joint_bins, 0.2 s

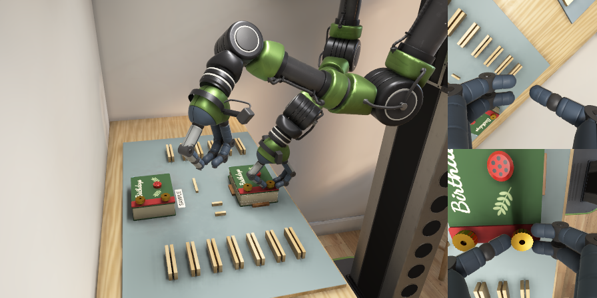R joints -47 -4 88 148 58 55, 388 30 880, -1 -1 -100, -100 -4 1, 22, tips 0 -21 129, 12 18 131, -12 18 130. L joints -5 15 101 143 77 39, 618 267 1112, 12 18 -98, 75 63 21, 16, tips 0 17 129, 12 -16 131, -12 -16 131. Torso joints 816. Base. Camera 726 867 1484, -21 -85 -48, -97 23 1

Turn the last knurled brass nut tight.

133 126 130 146 115 93 27 128 130 128 128 127 128 128 127 128 128 128 128 128 128 128 31 128 128 128 128 128 128 128 128 128 128 128 128 128
